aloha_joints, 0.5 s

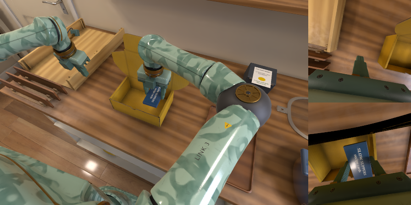R joints 108 29 -101 91 130 -101 96, 517 -133 113, -1 -1 -100, -6 -100 1, 57. L joints 93 40 -75 106 121 -120 101, 507 171 149, 18 -2 -98, -8 -100 1, 0. Torso joints 310. Base. Camera 144 -269 605, 55 20 -81, 32 -95 -3
[1.617, 0.695, -1.301, 1.858, 2.118, -2.096, 1.762, 0.00, 1.876, 0.509, -1.760, 1.596, 2.264, -1.770, 1.674, 0.52, 0.310, 0.000, 0.000, 0.000]

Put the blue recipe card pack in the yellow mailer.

[1.617, 0.695, -1.300, 1.858, 2.117, -2.095, 1.761, 0.00, 1.876, 0.467, -1.765, 1.570, 2.258, -1.748, 1.726, 0.48, 0.310, 0.000, 0.000, 0.000]
